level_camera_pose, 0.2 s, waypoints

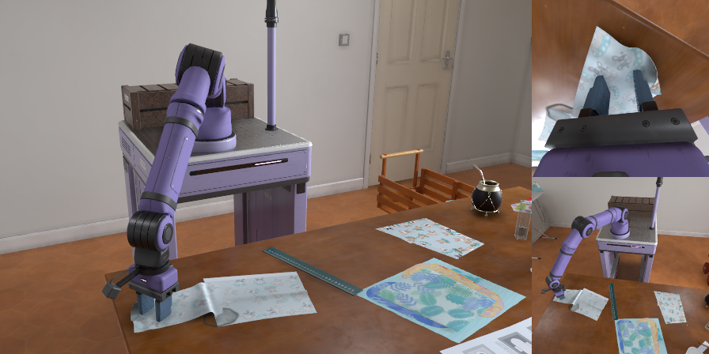R -241 613 915, -3 100 2, -86 -3 51, 37. Camera 1397, 0 32 95, 100 0 0
R440653479497600502414497551037

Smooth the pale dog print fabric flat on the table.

R438654479497600502414497551048
